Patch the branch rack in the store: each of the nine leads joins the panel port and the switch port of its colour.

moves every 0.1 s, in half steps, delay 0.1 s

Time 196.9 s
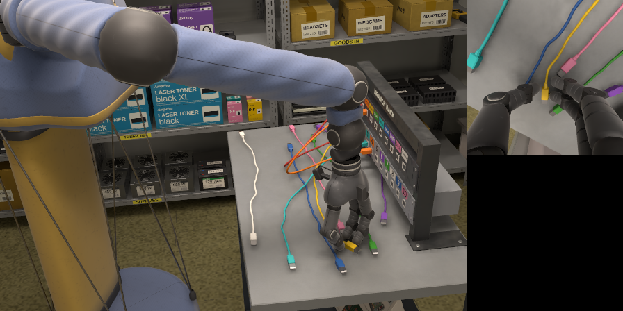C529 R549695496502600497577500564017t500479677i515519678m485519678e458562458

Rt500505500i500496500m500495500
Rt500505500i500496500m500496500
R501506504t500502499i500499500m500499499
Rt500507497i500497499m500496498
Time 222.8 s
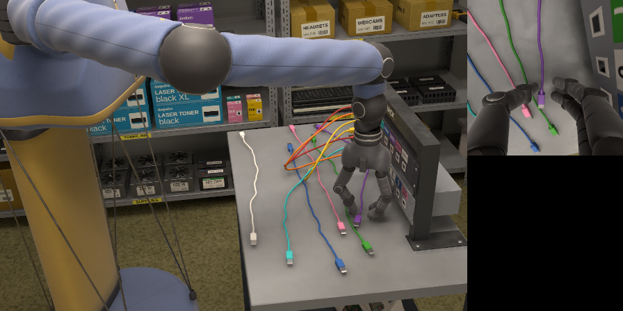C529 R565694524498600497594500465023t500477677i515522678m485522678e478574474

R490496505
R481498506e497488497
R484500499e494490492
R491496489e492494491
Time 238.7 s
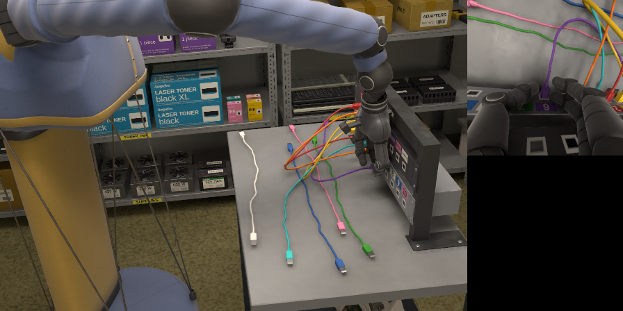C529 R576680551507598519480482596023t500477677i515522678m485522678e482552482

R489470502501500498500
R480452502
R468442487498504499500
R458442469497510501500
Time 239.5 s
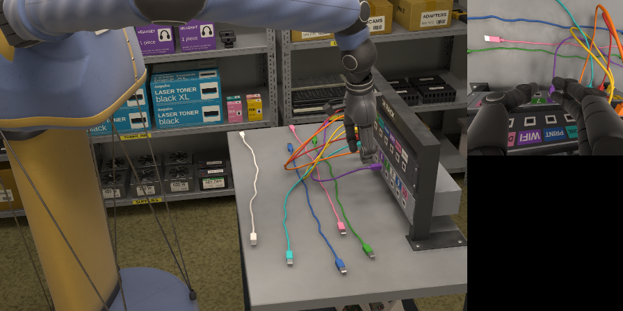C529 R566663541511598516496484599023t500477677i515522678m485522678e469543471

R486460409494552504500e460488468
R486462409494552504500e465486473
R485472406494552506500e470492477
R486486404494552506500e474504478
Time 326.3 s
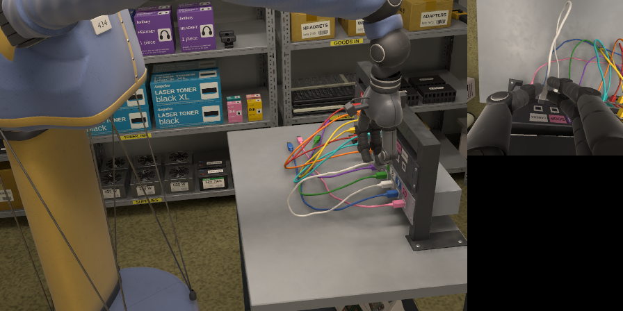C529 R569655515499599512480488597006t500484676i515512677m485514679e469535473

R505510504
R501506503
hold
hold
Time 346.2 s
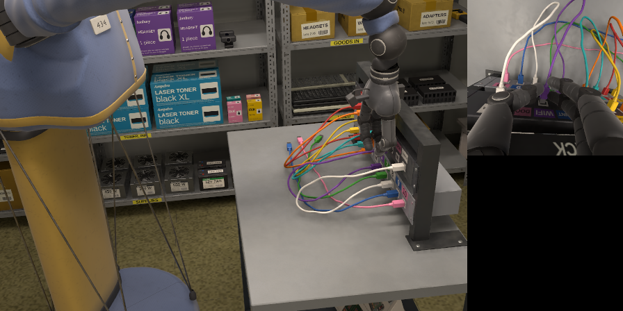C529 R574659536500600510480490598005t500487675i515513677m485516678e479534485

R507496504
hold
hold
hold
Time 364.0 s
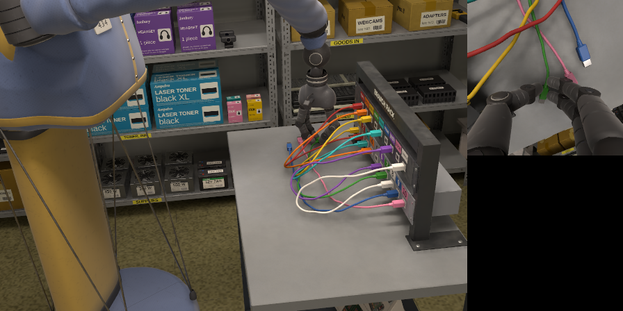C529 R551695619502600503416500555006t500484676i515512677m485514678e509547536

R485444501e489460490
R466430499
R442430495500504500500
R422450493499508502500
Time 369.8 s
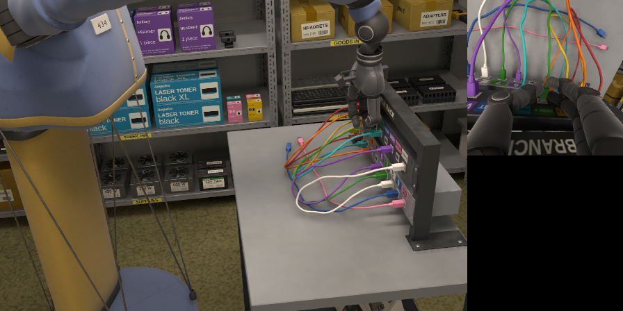C529 R573659567501599515479485597005t500486676i515511677m485515679e487532497

R520498504
R522498503
R521498505
R523498506
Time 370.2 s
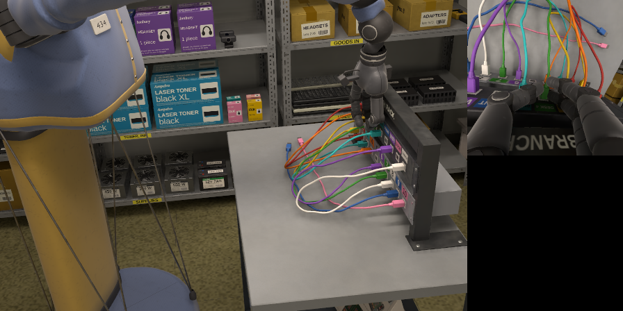C529 R575659567500599515479485597004t500486675i515511677m485515679e489533498

R523500506
R523500506
hold
R520500504
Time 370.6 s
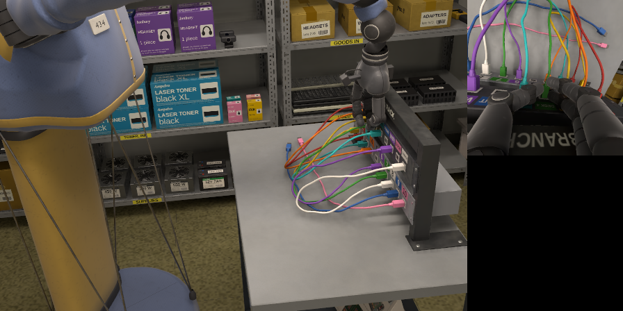C529 R576659567500599515478485597004t500486675i515511676m485515679e490533500

R511500504
R501500504
R494500504
R491500503
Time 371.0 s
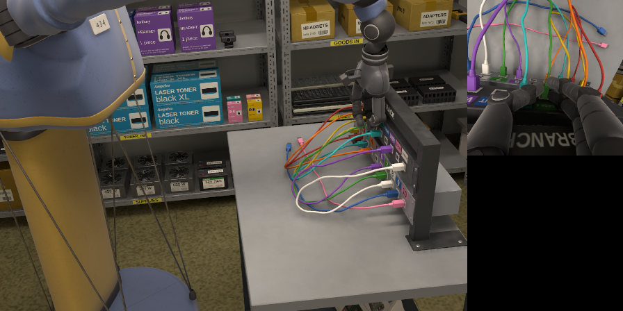C529 R576659567500599515478485597005t500486675i515511676m485515679e489533499

hold
hold
R495494503
hold
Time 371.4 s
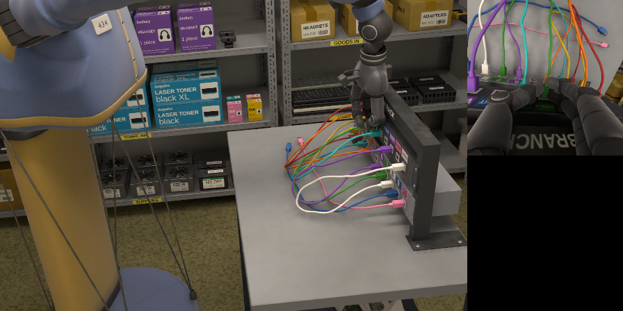C529 R575659568501599515479485597004t500485676i515510676m485515679e488532497

hold
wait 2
Rt500510496i500495499m500489496
Rt500501499i500503501m500498498
Rt500493500i500510501m500505499
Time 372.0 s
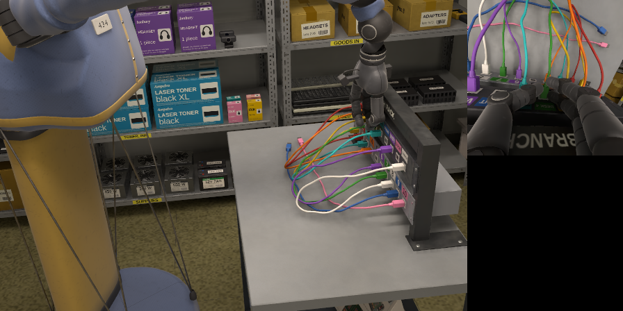C529 R575658568501599515479485597005t500485676i515511676m485515679e488532497

Rt500492501i500511502m500507500
Rt500492501i500510502m500507500
Ri500504501m500504500
Ri500501500m500501500
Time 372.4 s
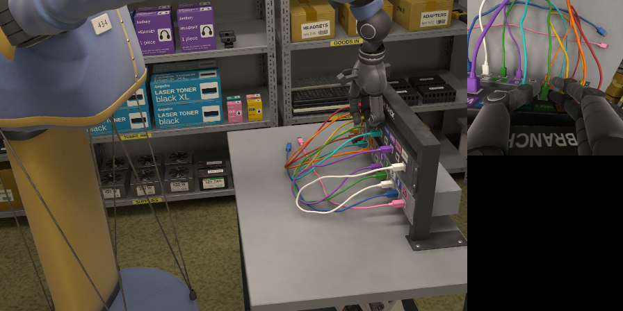C529 R575658568501599515478485597019t500480676i515521678m485522678e487532497

Rt500495502
Rt500494502
hold
R496496499t500493502
R494488500
R485472499t500493502
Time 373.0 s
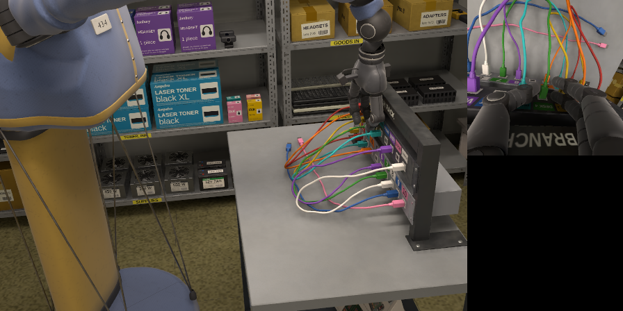C529 R574658568501599515479486597021t500478676i515522678m485522678e487532497

R477454501
R456446511500496500500
R435450529498490499500t500503499e479468489
R425468548497482501500t500504499e487468502
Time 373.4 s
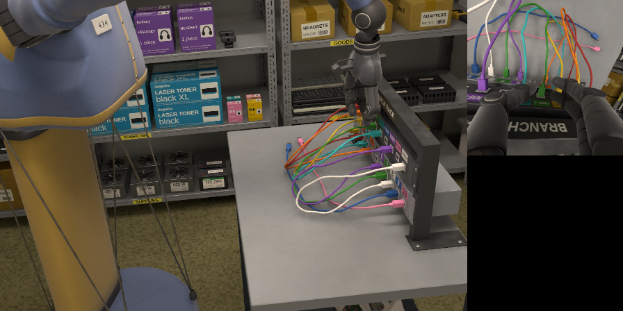C529 R570650568502599515478485596027t500472678i515522678m485522678e483527494

R423480565496472501500t500504499
R426492576496466501500
R427494579496464501500
R427500579496464499500e516480541
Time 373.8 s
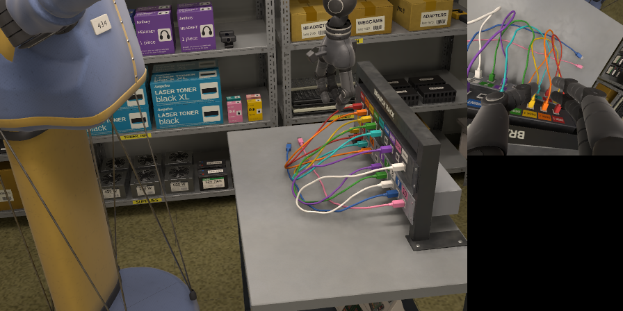C529 R554645580500599513461488591023t500476677i515522678m485522678e482521496

R429504579496462499500
R432518576496462499500
R436536571496464499500
R445558562497464497500
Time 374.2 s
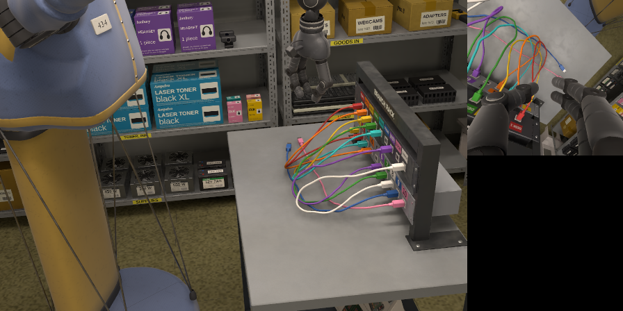C529 R540647596498600509438492578023t500476677i515522678m485522678e485517505

R455574552497464497500e537530546
R464588538497464497500e540540545
R473594531497464497500e540548539
R480590521497462495500e535552533
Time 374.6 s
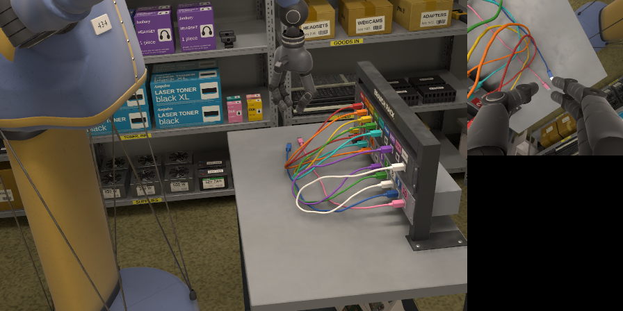C529 R531662606498600506420495559023t500476677i515522678m485522678e493522515

R487584515499462496500e529548527
R491570508499466496500
R496554505499472496500
R497540503499480496500
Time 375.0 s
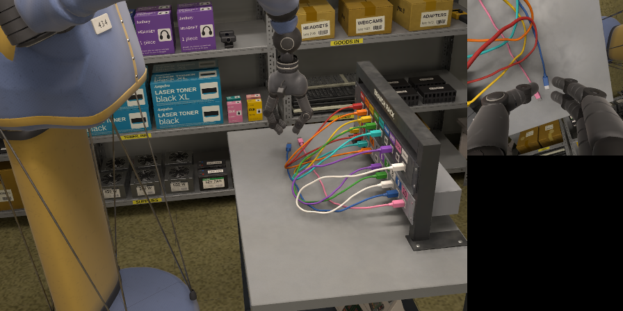C529 R528680609500600504407498536023t500476677i515522678m485522678e500531521

R499526504499486497500
R499514502
R499506502
hold
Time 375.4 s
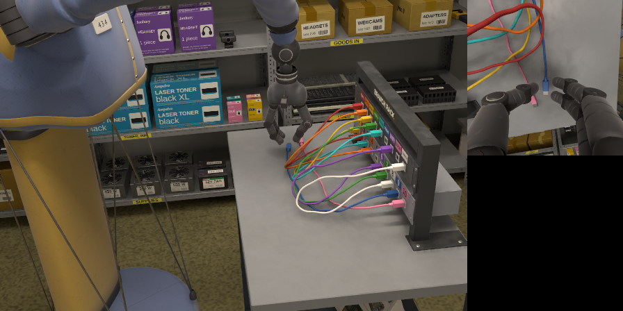C529 R528687609501600503403500525023t500476677i515522678m485522678e502535523

hold
R497498503
hold
hold
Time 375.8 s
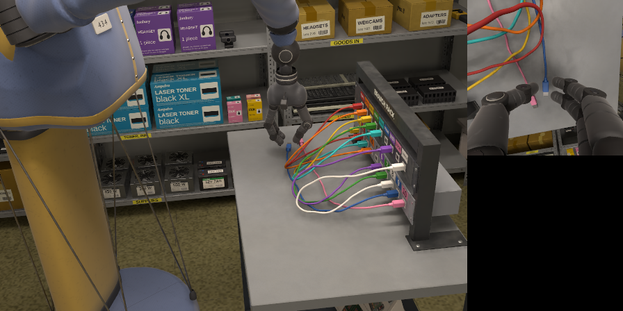C529 R528687609501600503403500526023t500476677i515522678m485522678e502535523

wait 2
R497504501500496500500
R497512501500494500500
R497522501500494500500
R497528501500492500500e507520504
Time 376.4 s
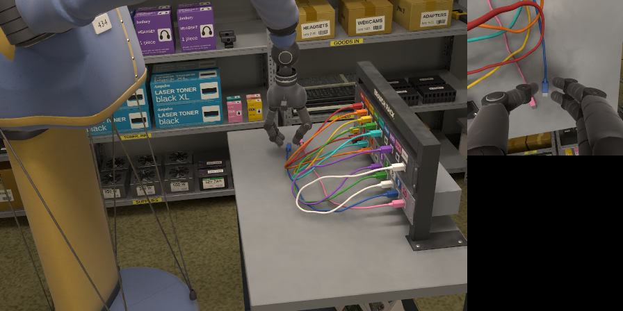C529 R528689609501600504403500523023t500476677i515522678m485522678e502536523

R497526501500492500500e506516506
R499518502
R499510502
R497504503
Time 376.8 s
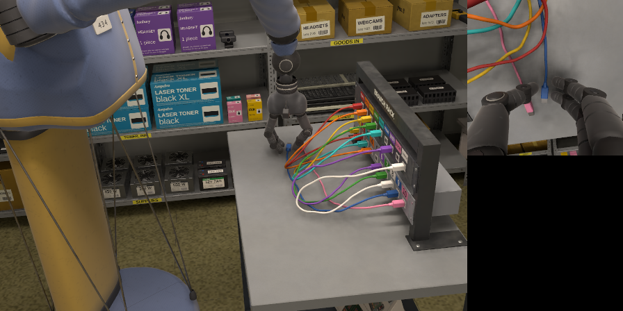C529 R528694609500600504402500519023t500476677i515522678m485522678e503539525

R497504503
hold
R499504502500498500500t500501500
hold
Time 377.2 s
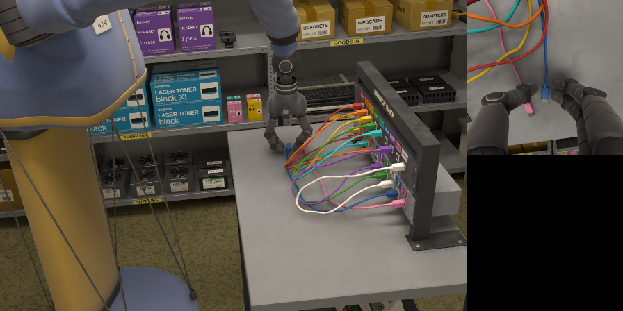C529 R528694609501600504402500519023t500476677i515521678m485522678e504539525

hold
R497504503t500505500i500496500m500495500
hold
R497506503t500505500i500495500m500494500
R497506503500500500500t500506500i500496500m500494500
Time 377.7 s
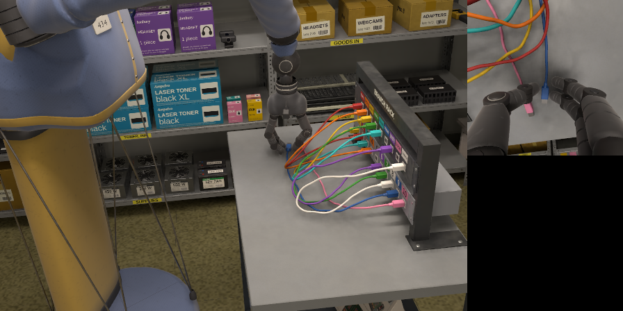C529 R528694609501600503402500518018t500479677i515520678m485519678e504539525

Ri500496501m500495500
Rt500506499i500496500
Rt500502499i500499500m500498499
Rt500506498i500497499m500494498
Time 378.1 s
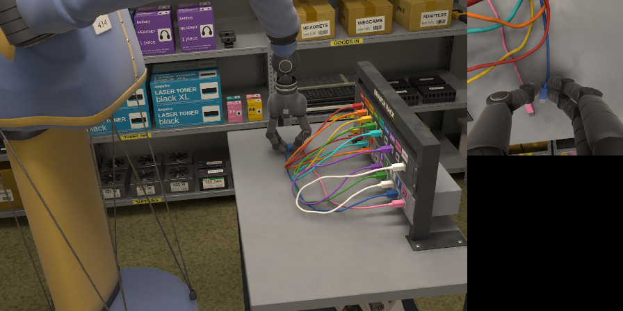C529 R528694609502600503402501518011t500482677i515516678m485515679e504539525

Rt500510495i500494497m500491496
Rt500513495i500492497m500489496
Rt500513495
hold
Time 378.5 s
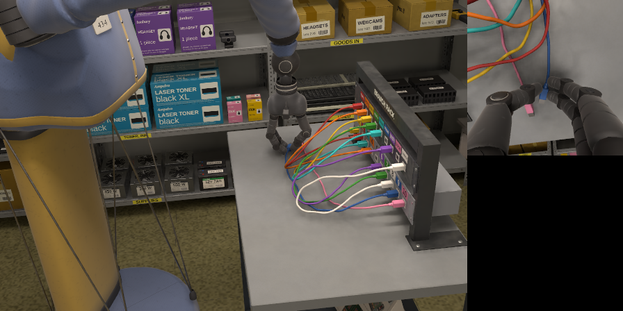C529 R528695609501600503402501518007t500484676i515513677m485514678e504539525

hold
hold
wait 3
R495496503
R495484503
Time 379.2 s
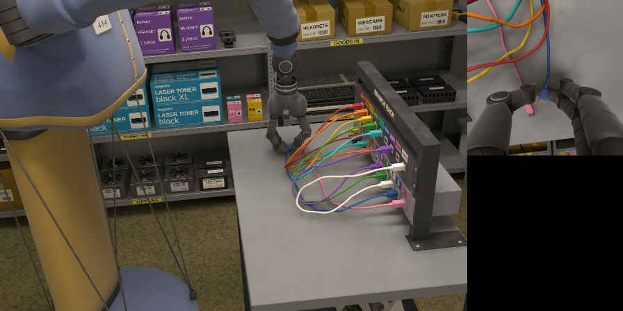C529 R528695609501600503402500518006t500484676i515513677m485514678e504540525

R495462503
R492442499
R477426492500504500500e476448477
R458426486500508500500e470448469
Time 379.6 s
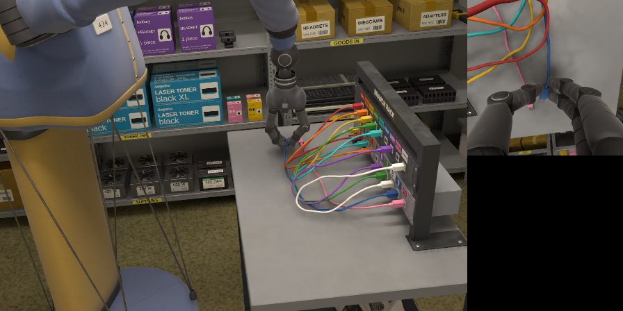C529 R527688609501600504402500518006t500486675i515513677m485515679e502535523

R435454474499514502500e472468459
R419490460499518504500e476496446
R417504445501522504500e473506436
R424500432501524504500
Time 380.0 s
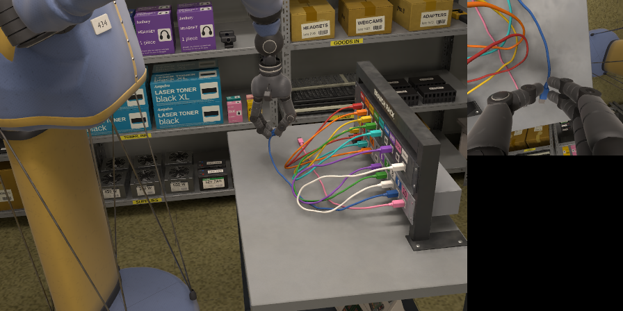C529 R515679604501600504404500527006t500486675i515513677m485515679e496527515

R431492424499524502500
R438486420499524502500e447496413
R448478415499524504500e438488409
R458472412501524504500e426484406
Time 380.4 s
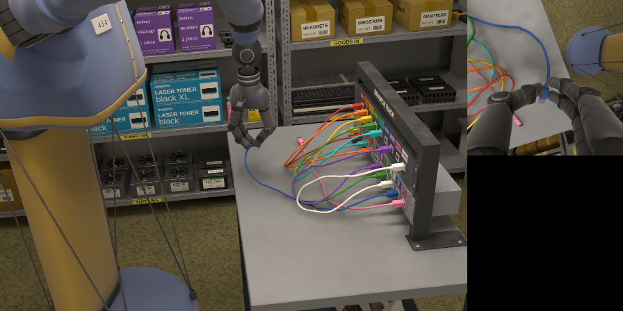C529 R502678590500600504409499541006t500486675i515513677m485515679e487527499

R477464410501524504500e417480407
R498454413501524504500e412482409
R520446420499522504500e419508409
R539440429499522502500e425510422
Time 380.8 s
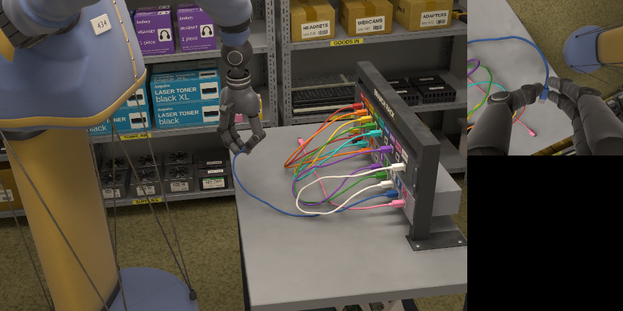C529 R495671569499600506419496558006t500486675i515513677m485515679e469523480

R553440436499524502500e439496448
R565438446499524502500e455480472
R572440455499524502500e471480486
R577446460499524502500e483484494
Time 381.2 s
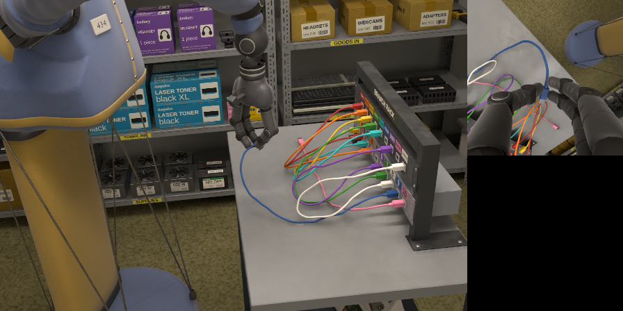C529 R505659555498600507430494571005t500486675i515513677m485515679e456521468

R584452465499524502500e495488503
R590460471501524503500e509494511
R597470482502524501500e525500521
R600480491500524500500e537504527
